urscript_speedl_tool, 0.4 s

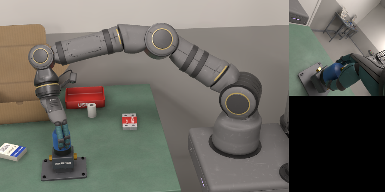R -211 708 1046, 0 100 1, 35 1 -94, 42, tips 14 11 105, 22 66 106, 5 66 105. Base. Camera 808, 0 48 88, 100 -1 0

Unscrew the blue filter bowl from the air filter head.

speedl(in_tool([0.002, 0.001, 0.004, 0.00, -0.01, 1.91]), a=5)
rq_move(86)
set_thumb([-0.003, -0.011, 0.000])
set_index([-0.002, 0.014, 0.000])
set_middle([0.000, 0.012, 0.000])
set_base([0.000, 0.000, 0.000])
